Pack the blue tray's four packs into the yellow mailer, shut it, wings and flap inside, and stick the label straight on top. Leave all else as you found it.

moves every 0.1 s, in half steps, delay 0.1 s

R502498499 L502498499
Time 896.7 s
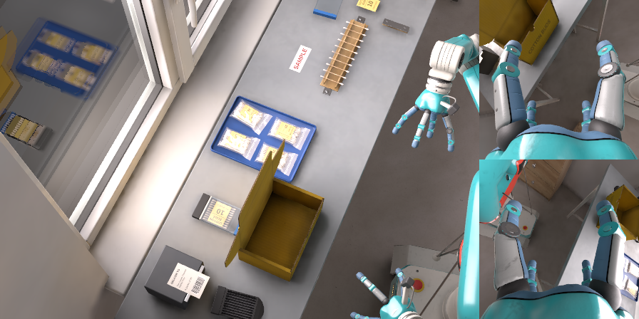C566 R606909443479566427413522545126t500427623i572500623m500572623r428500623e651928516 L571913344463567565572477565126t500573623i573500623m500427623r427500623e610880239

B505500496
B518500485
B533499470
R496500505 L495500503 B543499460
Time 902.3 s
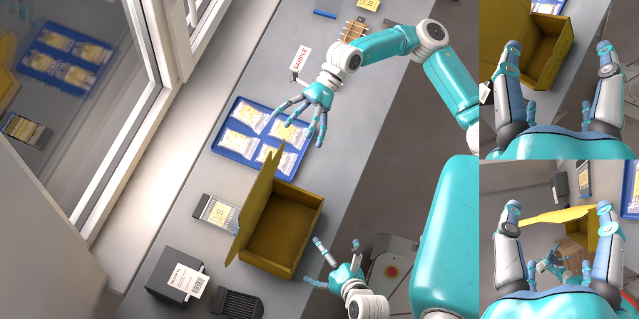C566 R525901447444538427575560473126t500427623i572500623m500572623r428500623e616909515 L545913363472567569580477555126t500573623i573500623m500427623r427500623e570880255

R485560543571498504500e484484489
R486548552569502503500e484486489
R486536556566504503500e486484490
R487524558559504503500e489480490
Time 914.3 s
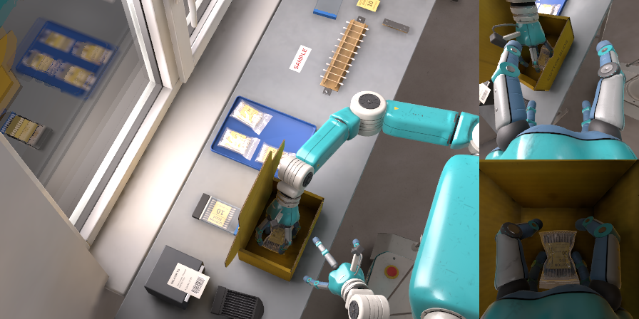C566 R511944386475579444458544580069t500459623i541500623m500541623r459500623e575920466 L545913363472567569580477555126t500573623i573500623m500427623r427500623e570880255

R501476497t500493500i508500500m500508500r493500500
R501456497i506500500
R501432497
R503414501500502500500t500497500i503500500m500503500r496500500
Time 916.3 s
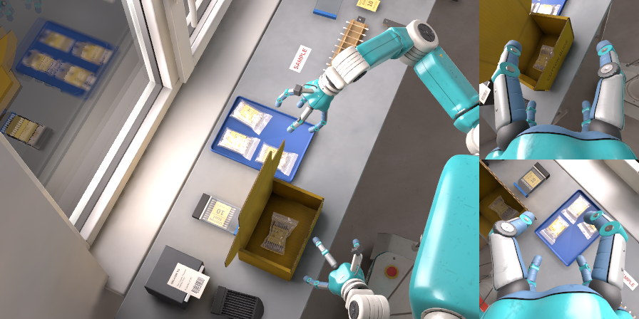C566 R524904459440578480530544585095t500446623i554500623m500554623r446500623e605898507 L545913363472567569580477555126t500573623i573500623m500427623r427500623e570880255

R428554573501560502500
R421558562499558503500
R416562554499558503500
R414562548501558502500
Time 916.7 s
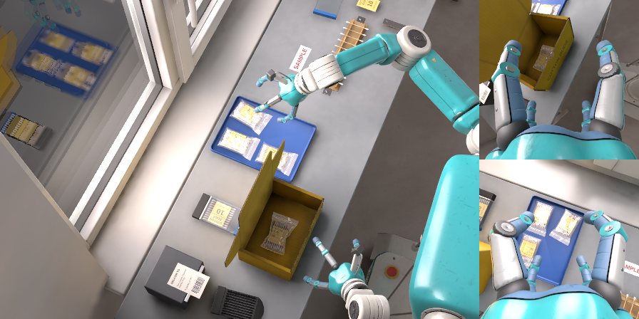C566 R505919477438577511566545560095t500446623i554500623m500554623r446500623e599903503 L545913363472567569580477555126t500573623i573500623m500427623r427500623e570880255

R419560537501554502500
R427558528501546502500
R449548516501534502500
R471534507501520502500
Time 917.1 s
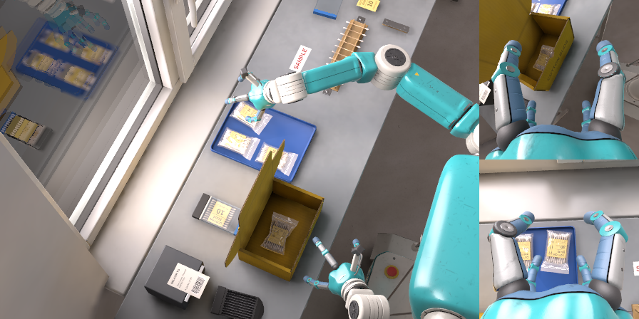C566 R490932485445577532583545534095t500446623i554500623m500554623r446500623e587907491 L545913363472567569580477555126t500573623i573500623m500427623r427500623e570880255

R488514500500508500500
R497502499500502500500
R501496497
hold
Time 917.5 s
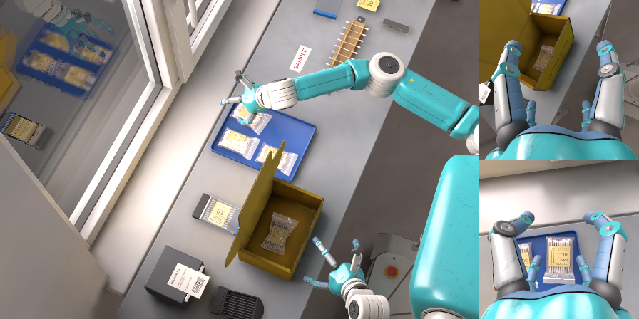C566 R488934485446577534584545531095t500446623i554500623m500554623r446500623e585908489 L545913363472567569580477555126t500573623i573500623m500427623r427500623e570880255

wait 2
R504514502500504500500
R503530505500506500500
R502534503
R503530501t500507500i496500500m500495500r504500500
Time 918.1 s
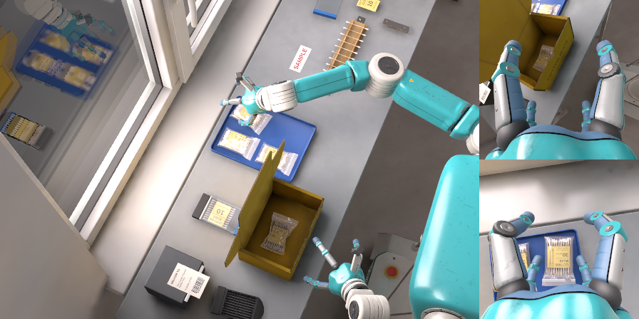C566 R489939486447577535584545529095t500446623i554500623m500554623r446500623e585911489 L545913363472567569580477555126t500573623i573500623m500427623r427500623e570880255

R503516498t500515500i489500500m500487500r512500500
R503506498i488500500m500487500r512500500
R503500498t500508500i488500500m500488500r512500500
R504500500i488500500m500488500r512500500
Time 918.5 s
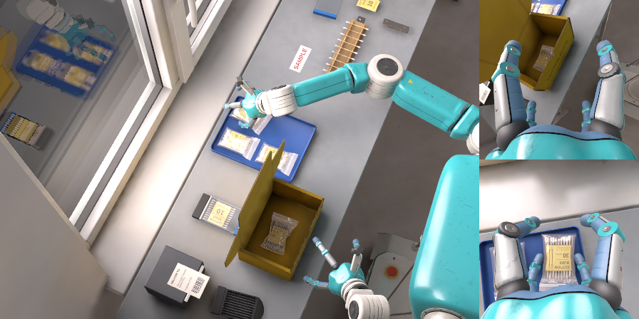C566 R489943486447577535584545529074t500458623i546500623m500545623r454500623e586912490 L545913363472567569580477555126t500573623i573500623m500427623r427500623e570880255

R504500500t500508500i488500500m500488500r512500500
R503498498t500503500i498500500m500498500r502500500
R503498498t500506499i496500499m500495499r505500499
R503498498t500506500i495500500m500496500r505500500
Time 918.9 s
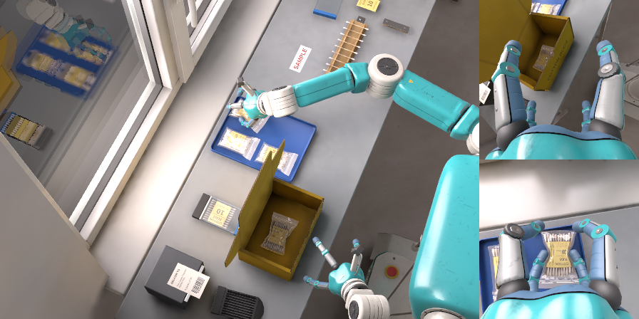C566 R490943485447577535584545529057t500464623i535500623m500534623r464500623e586912490 L545913363472567569580477555126t500573623i573500623m500427623r427500623e570880255

R505500497t500504499i494500499m500494499r506500499
Rt500502500i497500500m500498500r503500500
R503498498t500502499i497500499m500497499r503500499
R503500498t500504499i496500499m500495499r505500499
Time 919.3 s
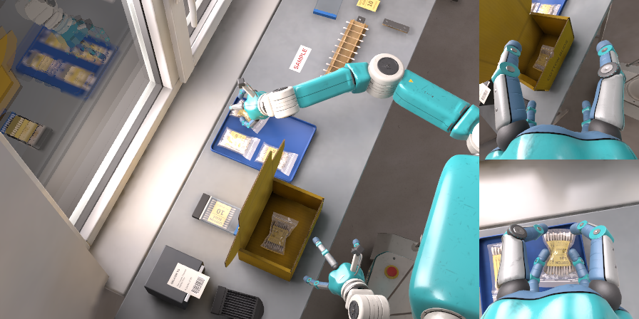C566 R490944485447577535584545529050t500468623i531500623m500532623r468500623e586913491 L545913363472567569580477555126t500573623i573500623m500427623r427500623e570880255

R503500498t500501500i498500500m500498500r502500500
R503498498t500502500i496500499m500496499r505500499
R505498497t500500501i499500500m500499500r501500500
R506500498t500499501i502500501m500501501r500500501
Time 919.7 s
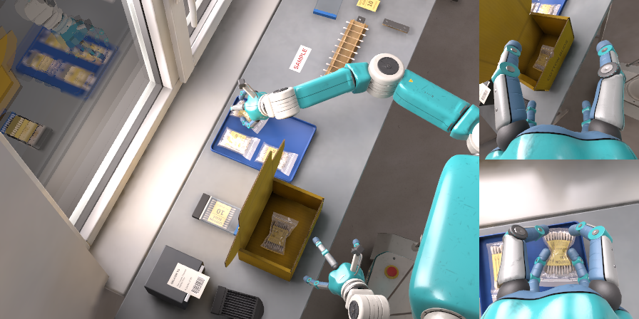C566 R490944485447577535584545529045t500471622i528500622m500530623r470500623e586913491 L545913363472567569580477555126t500573623i573500623m500427623r427500623e570880255

R504500500
R503496498r499500501
R508478495500498500500
R517458489500494500500
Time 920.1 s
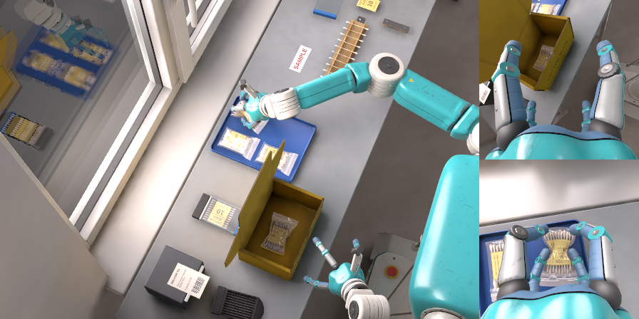C566 R491945484447577535584545529047t500470623i529500623m500530623r470500623e587913491 L545913363472567569580477555126t500573623i573500623m500427623r427500623e570880255

R540448477500486500500
R565450461500476500500
R586456445500466500500
R598462435502460499500
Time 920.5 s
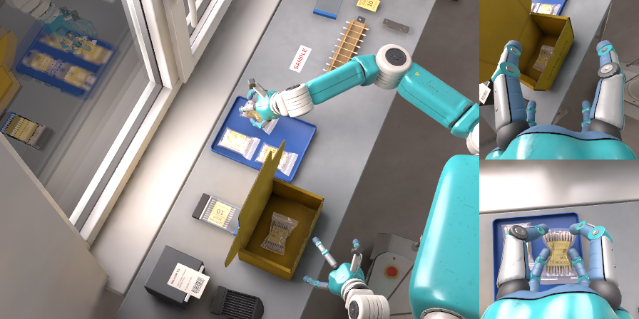C566 R499935479443577529581545538047t500470623i530500623m500531624r469500624e592909497 L545913363472567569580477555126t500573623i573500623m500427623r427500623e570880255

R601464428501458497500
R599466425499456498500m500499500r501500499
R592466417499452498500
R584464413499450498500m500499499
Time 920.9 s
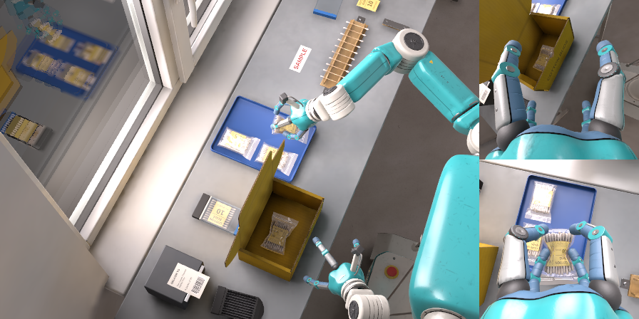C566 R520928463437577511565545561048t500470623i530500623m500531624r469500624e603906507 L545913363472567569580477555126t500573623i573500623m500427623r427500623e570880255

R572460401501446497500
R555460393501442497500m500499499r501500500
R530462383499438498500
R504466381499438498500m500499500
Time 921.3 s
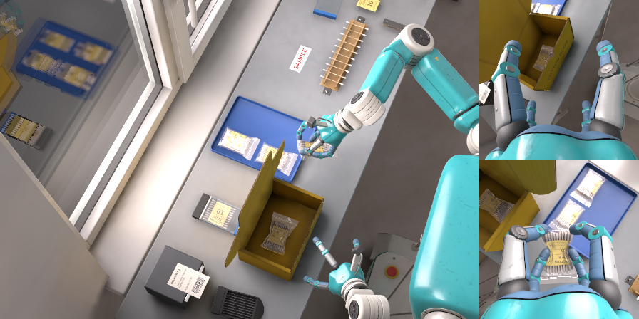C566 R536919438440578482532544584047t500470623i530500623m500530623r470500623e601903505 L546913363472567569580477555126t500573623i573500623m500427623r427500623e570880255

R479472383499440498500
R459480384499442498500
R443488389499446498500
R433494391500448500500
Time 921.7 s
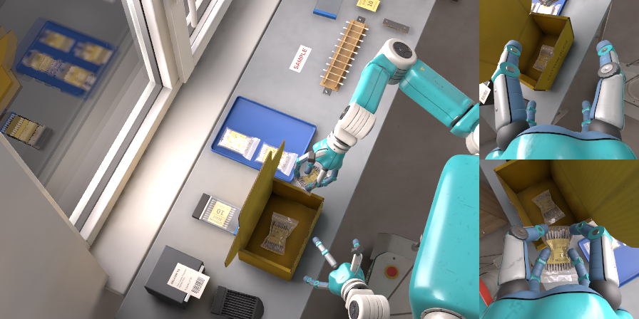C566 R531915415452578460497544590047t500470623i530500623m500530623r470500623e589903493 L545913363472567569580477555126t500573623i573500623m500427623r427500623e570880255

R430500402500454500500
R433504417498460501500
R447506439498470501500m500498500
R465504461501478502500
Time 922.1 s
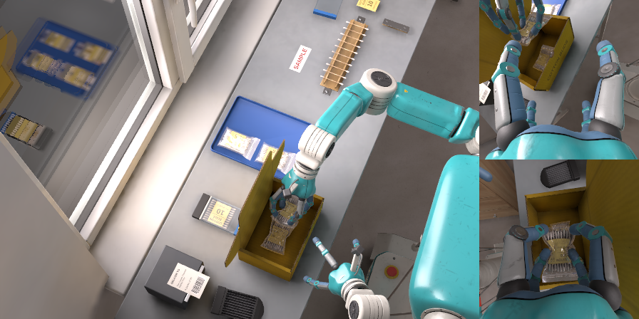C566 R515916391471579445464544582047t500470623i530500623m500530623r470500623e575904467 L545913363472567569580477555126t500573623i573500623m500427623r427500623e570880255

R484500482501488502500
R494496494m500499500
Rr502500500
hold
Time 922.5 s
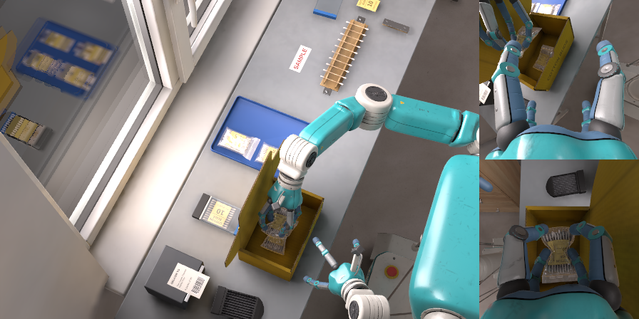C566 R512916388475579444458544580046t500470623i530500623m500530623r470500623e574903462 L545913363472567569580477555126t500573623i573500623m500427623r427500623e570880255

R503500501
R503514501r501500500
R500532500
R500558500
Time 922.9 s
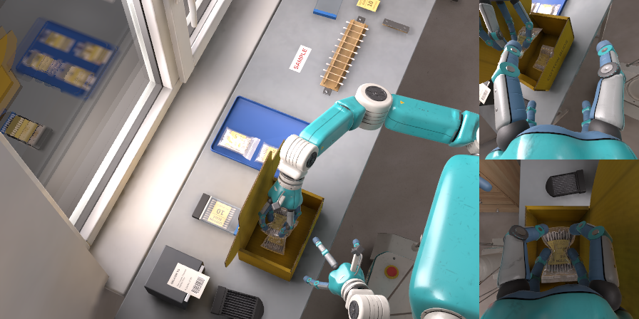C566 R512919388475579444458544580046t500470623i530500623m500530623r471500623e574905463 L545913363472567569580477555126t500573623i573500623m500427623r427500623e570880255

R502576499m500500499
R502580499m500500499
R502574499m500501500
R503558501m500500501
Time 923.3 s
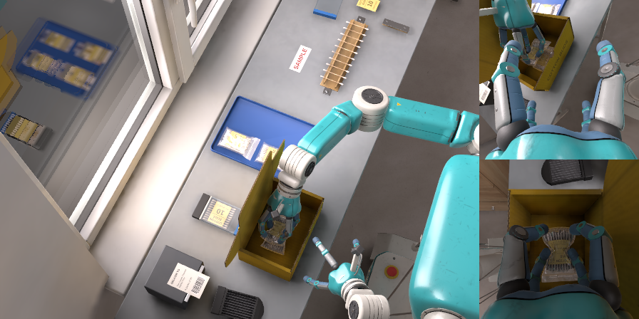C566 R512933388475579444458544580047t500470623i530500623m500530623r470500623e574913466 L545913363472567569580477555126t500573623i573500623m500427623r427500623e570880255

R502538499t500497500i503500500m500503501r497500500
R501516497r496500500
Rt500497500i504500500m500503500r495500500
R501496497t500496500i505500500m500506500r493500500
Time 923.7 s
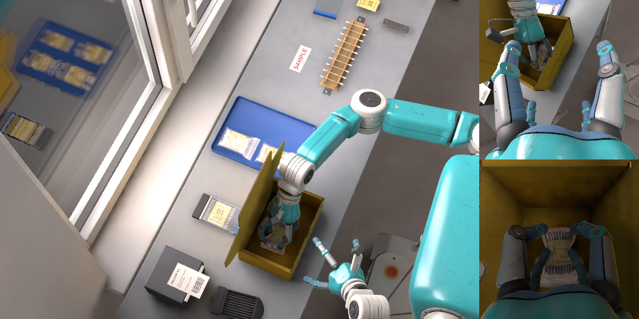C566 R512942387475579444458543580051t500468623i531500623m500532624r469500623e575919467 L545913363472567569580477555126t500573623i573500623m500427623r427500623e570880255

R500494496m500505499r494500499
R500494496t500495500i506500500m500508499r492500499
R500494496i503500500m500504500r497500500
R500494496t500494500i506500500m500505500r496500500
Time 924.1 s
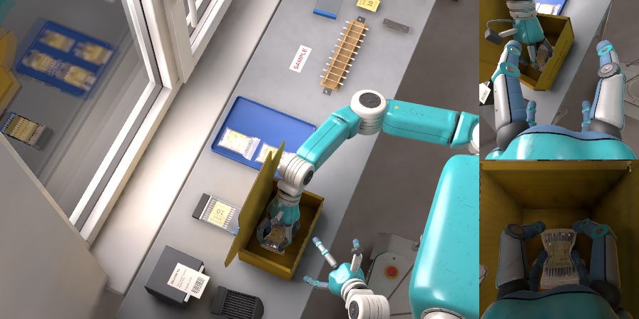C566 R511942387475579444458543580062t500463623i537500623m500539623r461500623e574918466 L545913363472567569580477555126t500573623i573500623m500427623r427500623e570880255

R500492496t500496500i504500500
Rt500494500i507500500m500505500r495500500
R501490497t500497500i504500500m500503500r497500500
R500474496t500493500i508500500m500507500r492500500
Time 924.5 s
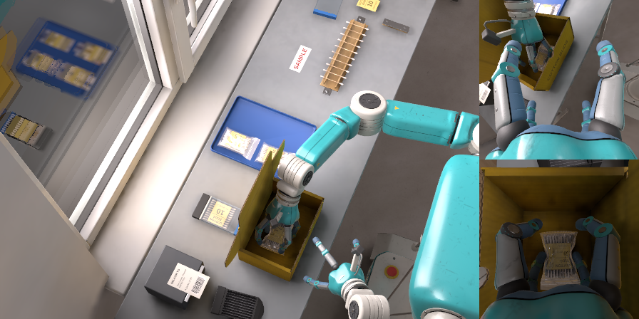C566 R511941386475579444458543580072t500457623i542500623m500543623r457500623e574918465 L545913363472567569580477555126t500573623i573500623m500427623r427500623e570880255

R501452497t500494500
R506432501498502501500r495500500
R512418511500506500500t500497500i503500500m500503500r497500500
R529410534500510500500t500494500i506500500m500506500r494500500
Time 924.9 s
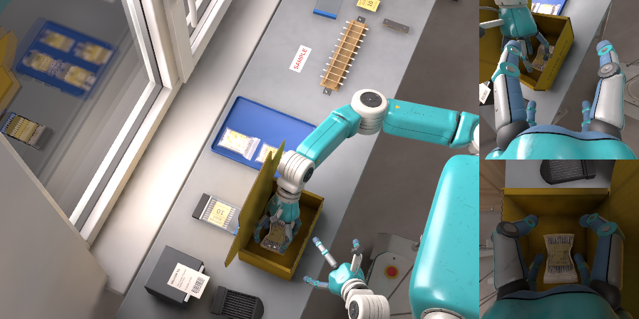C566 R511932386474579444459544580083t500451623i548500623m500548623r452500623e574913464 L545913363472567569580477555126t500573623i573500623m500427623r427500623e570880255

R545412559500514500500
R552416578500518500500
R555420586500518500500
R551426591500518500500
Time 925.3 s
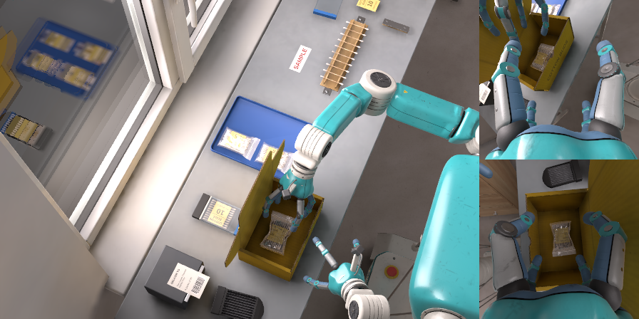C566 R521912400468578447469544584094t500446623i554500624m500553623r446500623e581901480 L545913363472567569580477555126t500573623i573500623m500427623r427500623e570880255

R545432600501522502500
R536440608500524500500
R525450612500524500500
R506464617500528500500
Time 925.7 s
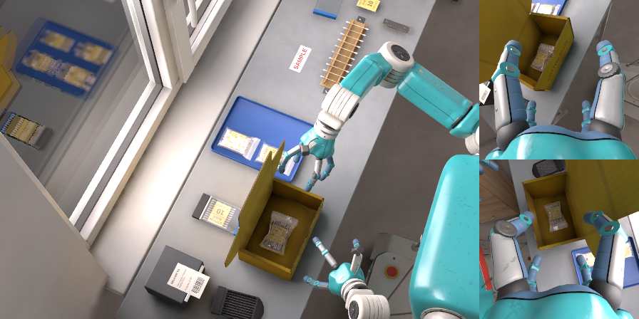C566 R529899419460578452481544588094t500446623i554500623m500554623r446500623e589897491 L546913363472567569580477555126t500573623i573500623m500427623r427500623e570880255

R487480617500532500500
R461502606500534500500
R439522594500538500500
R421542577500538500500
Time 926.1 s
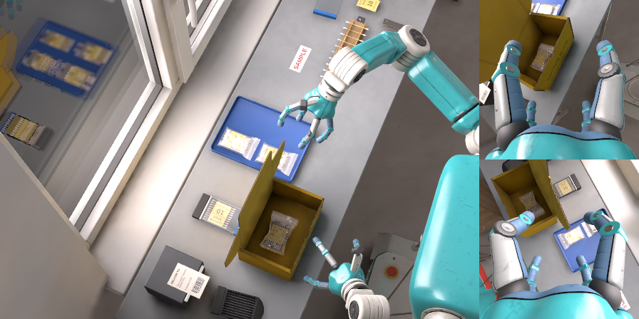C566 R524896447449578464505545589094t500446623i554500623m500554623r446500623e599896502 L546913363472567569580477555126t500573623i573500623m500427623r427500623e570880255

R410554560501540502500
R403564541501540502500
R400570529499540503500
R401574516499540503500
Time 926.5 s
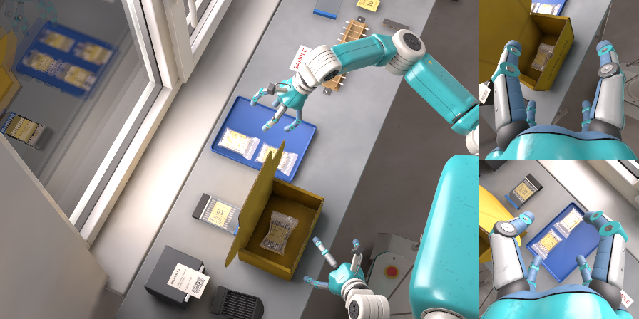C566 R507907459441578479528545585094t500446623i554500623m500554623r446500623e596900499 L545913363472567569580477555126t500573623i573500623m500427623r427500623e570880255

R403576508501540502500
R411574498501540502500
R425572494499538503500
R448560493499528503500
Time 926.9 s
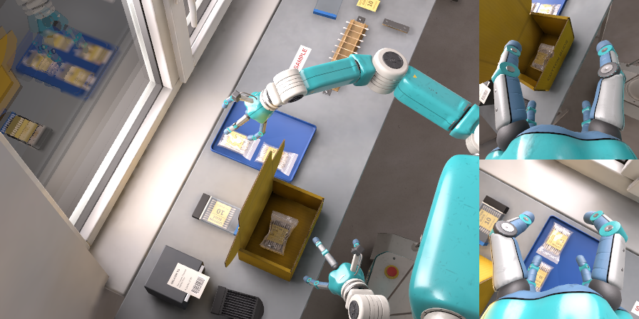C566 R484926463437578499554545571094t500446623i554500623m500554623r446500623e582906484 L545913363472567569580477555126t500573623i573500623m500427623r427500623e570880255

R470542493501518502500
R488520496501510502500
hold
R502496499500500500500
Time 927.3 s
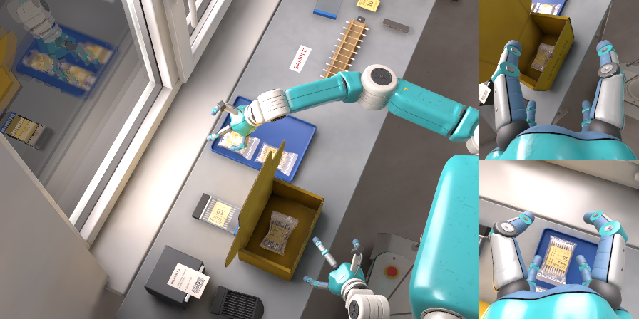C566 R478935462437577507562545564094t500446623i554500623m500554623r446500623e580908479 L545913363472567569580477555126t500573623i573500623m500427623r427500623e570880255

hold
hold
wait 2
R501496497
hold
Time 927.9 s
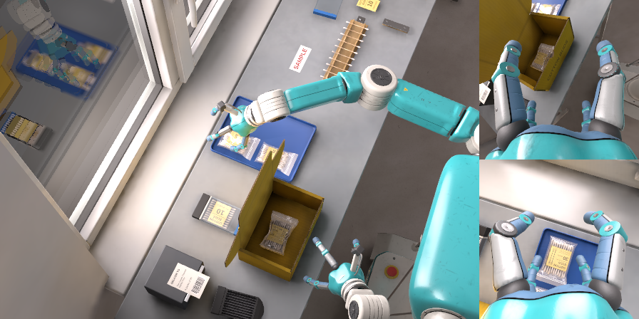C566 R478935462437577507562545564094t500446623i554500623m500554623r446500623e580908479 L545913363472567569580477555126t500573623i573500623m500427623r427500623e570880255

hold
hold
R506514498500504500500
R509530496500508500500
R507536500
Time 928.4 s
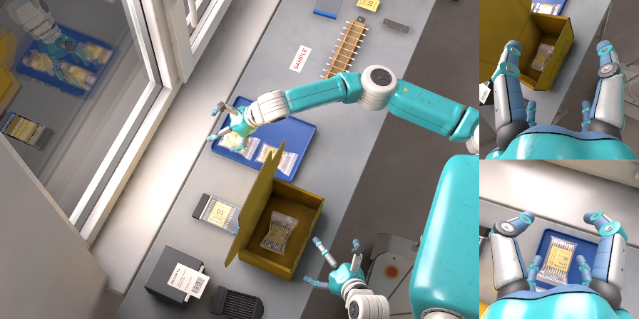C566 R478936462437577508563545564094t500446623i554500623m500554623r446500623e580909479 L545913363472567569580477555126t500573623i573500623m500427623r427500623e570880255

R503530501t500506500i497500500m500496500r505500500
R503516501t500513500i489500500m500488500r513500500
R503506498m500488500
R504500500i489500500m500488500r512500500
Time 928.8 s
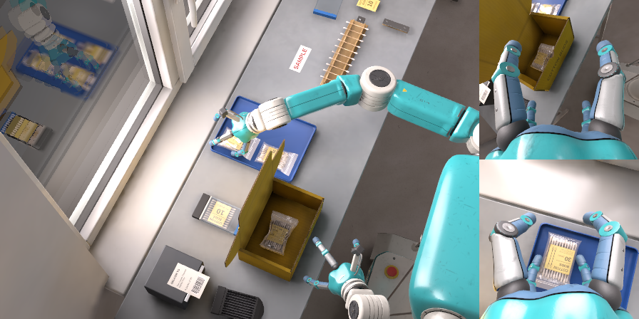C566 R479943462437577509564545562081t500454624i549500624m500548623r452500623e580913481 L545913363472567569580477555126t500573623i573500623m500427623r427500623e570880255

R504500500t500504500i488500500m500488500r512500500
R504498500t500503500i488500500m500488500r512500500
R504498500t500511500i489500500m500489500r510500500
R504498500t500504499i496500499m500496499r504500499
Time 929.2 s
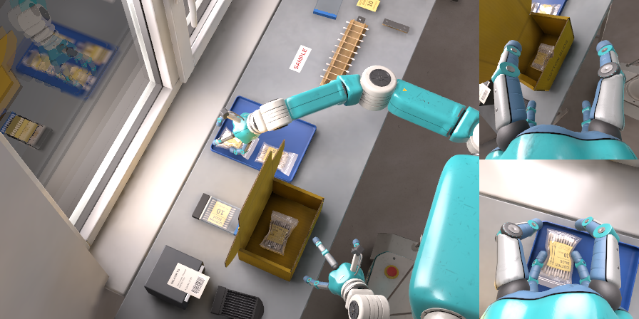C566 R479943462437577509564545562064t500459624i538500624m500537623r463500623e581913482 L545913363472567569580477555126t500573623i573500623m500427623r427500623e570880255

R504500500t500506499i495500499m500495499r505500499
R504500500t500504500i498500500m500497500r503500500
R504498500t500505499i494500499m500494499r505500499
R504498500t500502500i499500500m500498500r502500500
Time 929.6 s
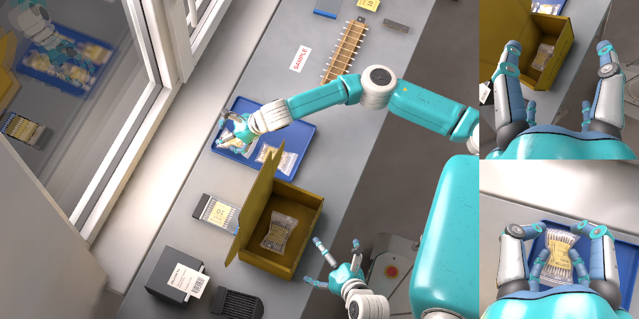C566 R480944462437577509564545562051t500467623i531500623m500532623r468500623e581913482 L545913363472567569580477555126t500573623i573500623m500427623r427500623e570880255

R505500497t500502499i496500499m500496499r504500499
Rt500503500i496500499m500495499r505500499
R504498500t500501500i498500500m500498500r501500500
R506498501t500500501i503500501m500502501r499500501
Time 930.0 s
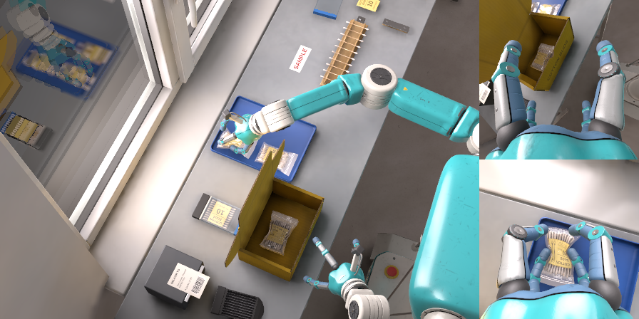C566 R481944461437577509564545562043t500471622i527500622m500528622r472500622e581914483 L545913363472567569580477555126t500573623i573500623m500427623r427500623e570880255

R504500500r498500501
R504500500m500504501r498500501
R506496498
R510480501500498500500m500502500
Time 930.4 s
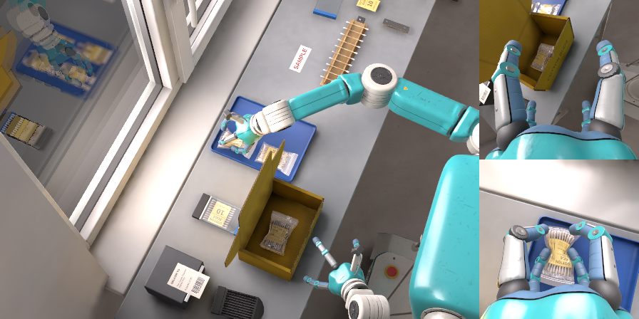C566 R481945461437577509564545562046t500470623i530500623m500530623r470500623e582914484 L545913363472567569580477555126t500573623i573500623m500427623r427500623e570880255

R517460501500496500500
R545448500500486500500
R574448497500476500500m500499500r501500500
R602456499500470500500m500498500
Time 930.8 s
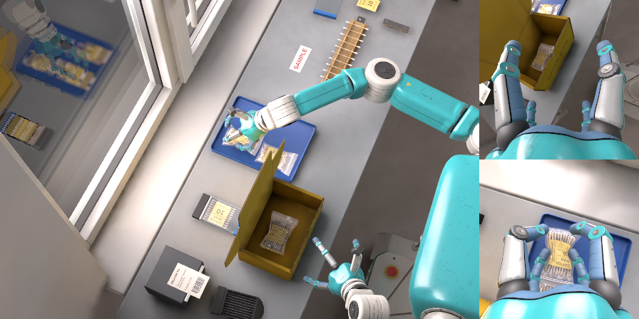C566 R486938461437577506561545565048t500470623i530500623m500532624r469500624e585911488 L545913363472567569580477555126t500573623i573500623m500427623r427500623e570880255

R616462492502464499500
R622464483501458497500
R621464474499454498500
R614464460499450498500r501500499
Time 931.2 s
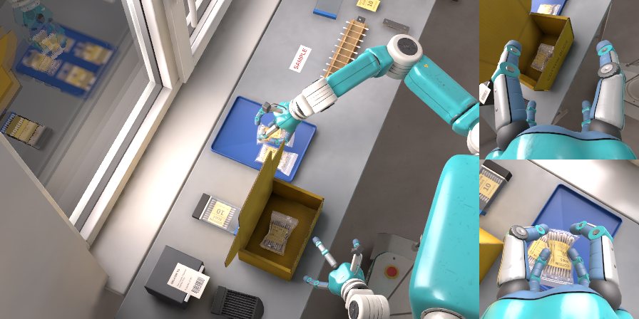C566 R513929458438577487539545581047t500470623i530500623m500531624r469500624e604908508 L545913363472567569580477555126t500573623i573500623m500427623r427500623e570880255

R605462445501448497500m500499499
R585460424501446497500
R559462407501446497500
R525466391499450498500r501500500
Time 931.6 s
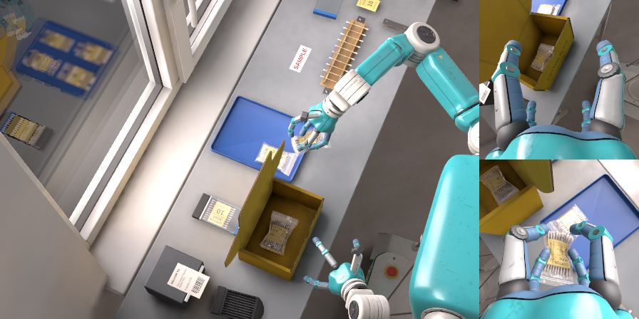C566 R532922447446578468510544589046t500470623i530500623m500530623r470500623e609907511 L546913363472567569580477555126t500573623i573500623m500427623r427500623e570880255

R495468382499454498500
R474476381499462498500
R458484382500468500500
R445490385500472500500
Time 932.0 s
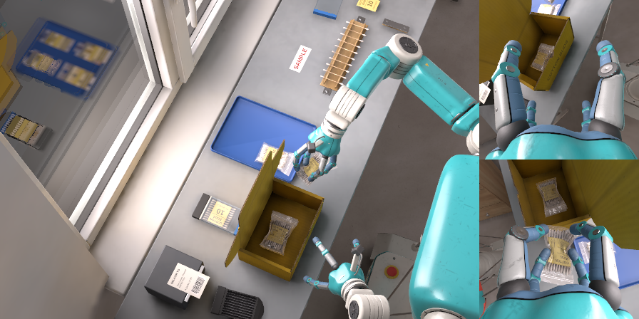C566 R532916422461578452480544588046t500470623i530500623m500530623r470500623e594905499 L545913363472567569580477555126t500573623i573500623m500427623r427500623e570880255

R440494391500476500500
R438498400500480500500
R441502412498484501500
R453502435498488501500m500500501
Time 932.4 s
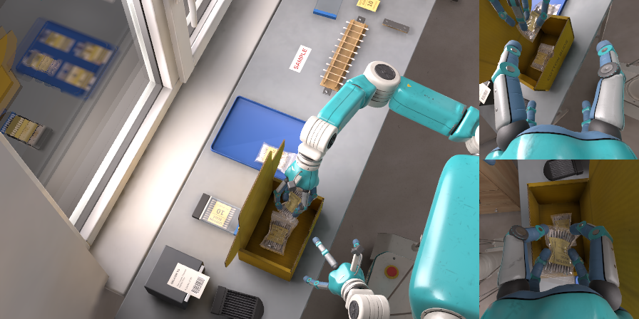C566 R518915395472579445463544582046t500470623i530500623m500530623r470500623e577903471 L545913363472567569580477555126t500573623i573500623m500427623r427500623e570880255

R469502458501492502500
R484498479
Rm500499500
hold
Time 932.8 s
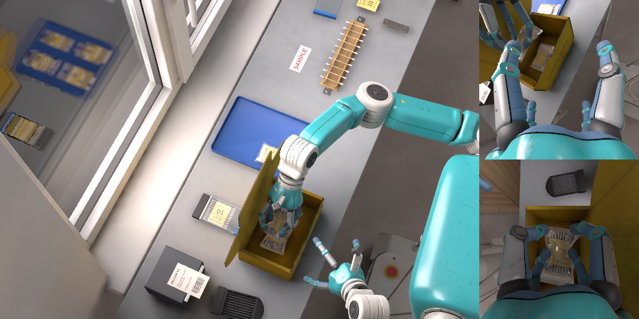C566 R512916387475579444459543580047t500470623i530500623m500531624r470500623e575902463 L545913363472567569580477555126t500573623i573500623m500427623r427500623e570880255

R503498501
Rm500498499
hold
hold
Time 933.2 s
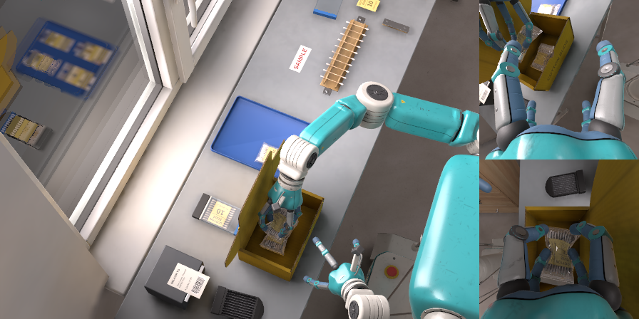C566 R512917387475579444459543580046t500470623i530500623m500530623r470500623e575902463 L545913363472567569580477555126t500573623i573500623m500427623r427500623e570880255

hold
R502520499
R502546499
R500574500
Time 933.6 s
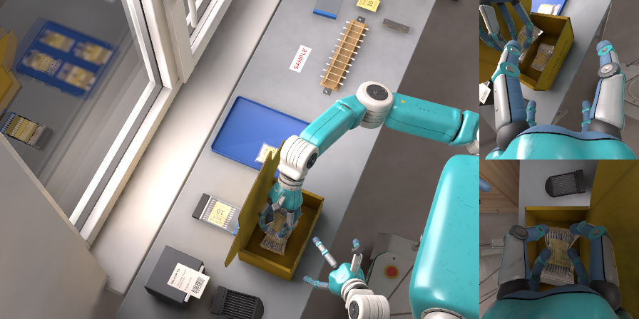C566 R512918387475579444459543580046t500470623i530500623m500529623r470500623e575903463 L546913363472567569580477555126t500573623i573500623m500427623r427500623e570880255

R502590499
R502580499m500501500
R503554501t500497500i503500500m500503500r498500500
R502524499m500504500r497500500
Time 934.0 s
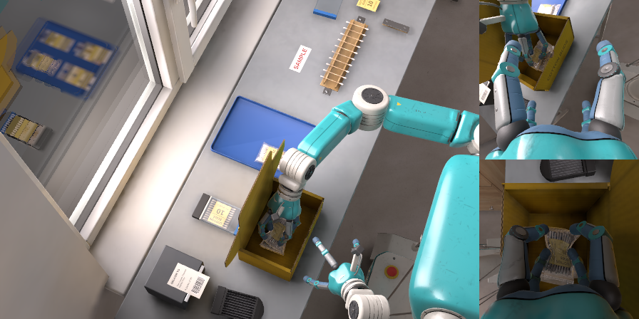C566 R512936387475579444459543580046t500470623i530500623m500530623r470500623e575913467 L545913363472567569580477555126t500573623i573500623m500427623r427500623e570880255

R501504497t500496500i504500500m500505500r496500500
R500496496t500496500i504500500m500507500r494500500
R500494496m500506500r494500500
R500494496t500495500i505500500m500508500r491500500
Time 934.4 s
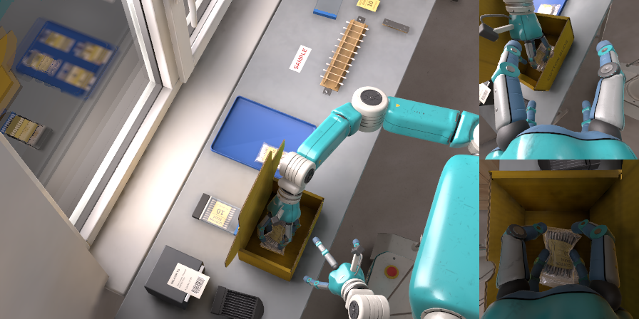C566 R512939387474579444459543580055t500466623i534500623m500534623r466500623e575915467 L545913363472567569580477555126t500573623i573500623m500427623r427500623e570880255

R500494496m500503500r494500500
R500492496t500494500i506500500m500504500r495500500
Rm500502500r498500500
R501494497t500494500i507500500m500505500r496500500
